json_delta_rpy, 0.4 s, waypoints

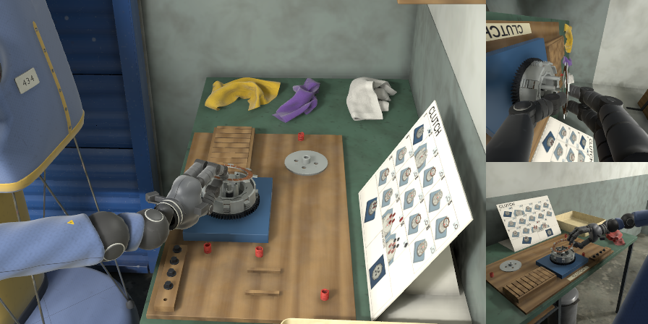R 643 -151 938, 20 96 -20, 4 19 98, 0, tips 0 -10 176, 15 9 178, -15 9 178. Base. Camera 1049 -1318 1805, -23 80 -56, 96 26 -3

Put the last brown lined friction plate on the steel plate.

{"arm": {"position": {"x": 0.5, "y": -0.4, "z": -11.1}, "rotation": {"roll": -0.1, "pitch": 0.1, "yaw": 0.0}, "thumb": {"thumb_x": 0.0, "thumb_y": 16.9, "thumb_z": -8.6}, "index": {"index_x": 0.0, "index_y": -13.4, "index_z": -6.2}, "middle": {"middle_x": 0.0, "middle_y": -13.4, "middle_z": -6.1}}}
